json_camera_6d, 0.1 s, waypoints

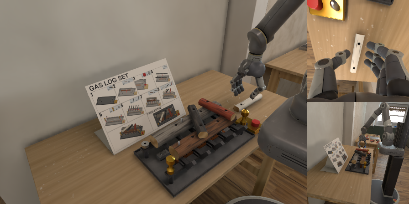R 459 -49 1046, 2 83 55, -68 -39 62, 45, tips 0 -35 176, 30 33 178, 0 33 178, -30 33 178. Base. Camera 644, -6 -84 -54
{"arm": {"position": [0.459, -0.049, 1.046], "rotation": [-0.732, 0.390, -0.559, -0.681, -0.390, 0.619], "gripper": 0.045, "thumb": [0.000, -0.035, 0.176], "index": [0.030, 0.033, 0.178], "middle": [0.000, 0.033, 0.178], "ring": [-0.030, 0.033, 0.178]}, "base": [0.000, 0.000, 0.000]}

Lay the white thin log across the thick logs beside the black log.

{"arm": {"position": [0.489, -0.043, 1.078], "rotation": [-0.793, 0.360, -0.492, -0.609, -0.430, 0.667], "gripper": 0.045, "thumb": [0.000, -0.035, 0.176], "index": [0.030, 0.033, 0.178], "middle": [0.000, 0.033, 0.178], "ring": [-0.030, 0.033, 0.178]}, "base": [0.001, 0.000, 0.000]}
